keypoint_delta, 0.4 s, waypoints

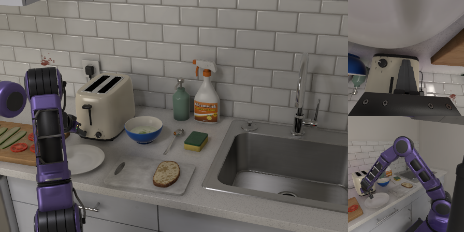R -377 843 1535, 24 67 70, -94 0 33, 0. Camera 1792, -1 45 89, 100 3 0

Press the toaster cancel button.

R497498492500500500500500500
